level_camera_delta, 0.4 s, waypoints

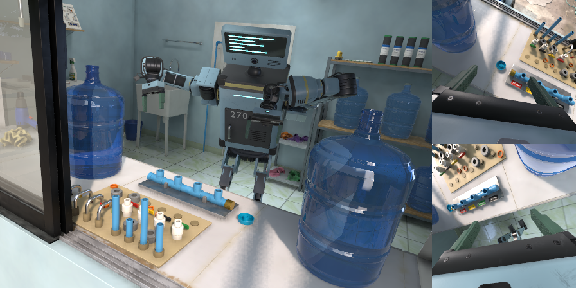R -276 290 1452, 10 93 -34, -76 30 58, 110. L 212 306 1154, -17 75 -64, -97 -1 25, 110. Base. Camera 608, 3 29 96, 100 -10 0

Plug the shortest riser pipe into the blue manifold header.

R574521407483488506500 L500501500 B500500500
